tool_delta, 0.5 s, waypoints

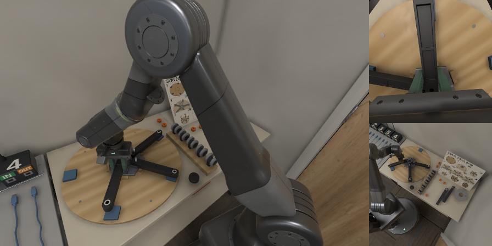R -209 557 417, 0 100 0, -100 0 -5, 29. Base. Camera 641, 5 61 79, 100 -9 0

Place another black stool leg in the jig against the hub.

R502500507500500500486 B500500500
